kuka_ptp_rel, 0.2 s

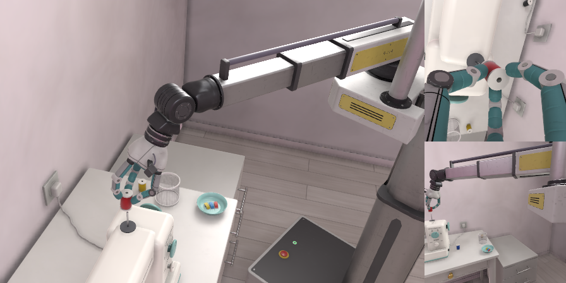R joints -75 162 208 0 -61 59, 284 899 1153, 12 47 -88, 95 21 24, 25, tips 0 -19 146, 20 12 145, -16 9 146. Torso joints 888. Camera -318 1401 1893, 48 -65 -59, -76 -64 8

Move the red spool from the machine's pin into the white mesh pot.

PTP_REL {A1 0.22, A2 -9.5, A3 -9.9, A4 -2.06, A5 0.37, A6 2.88}
GRIP(10.0)
SET_index({index_x -1.1, index_y -0.5, index_z -0.6})
